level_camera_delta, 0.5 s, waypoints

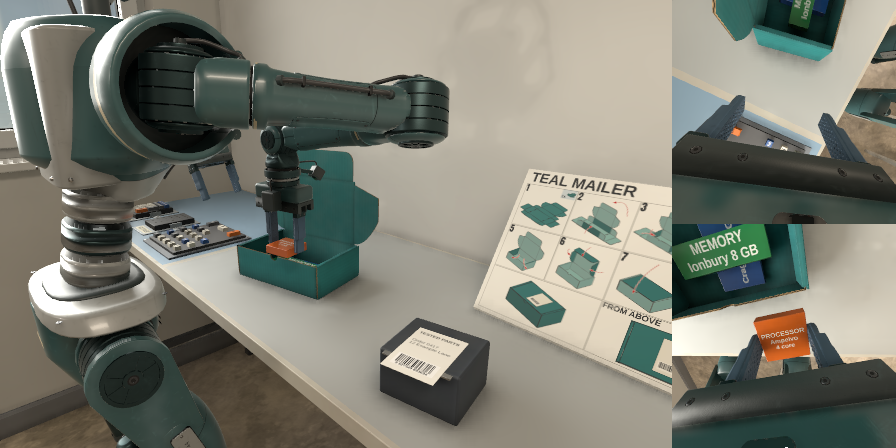R -105 291 829, 0 100 0, 81 0 -58, 57. L -303 245 1117, 31 93 -21, -58 1 -82, 96. Base. Camera 422, -1 29 96, 100 2 0

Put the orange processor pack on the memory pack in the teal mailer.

R512506620500500499497 L500500501 B499500500
